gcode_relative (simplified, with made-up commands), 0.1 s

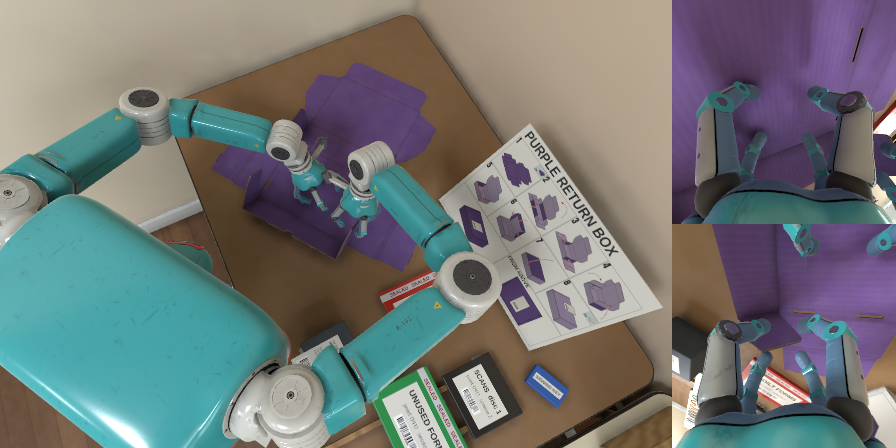R 418 -156 98, -24 -1 -97, 70 -69 -17, 44, tips 0 -29 123, 28 0 123, 0 29 123, -29 0 123. L 461 -38 27, 2 -41 -91, 71 -63 30, 68, tips 0 42 123, 42 0 123, 0 -40 123, -41 0 123. Base. Camera 122 -297 1018, 28 18 -94, 53 -85 -1

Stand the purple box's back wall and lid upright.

T1 G91 G1 X1.4 Y0.1 Z4.2 A0.0 B0.0 C0.0 S43.8
T2 G91 G1 X0.0 Y0.0 Z0.0 A0.0 B0.0 C0.0 S87.5
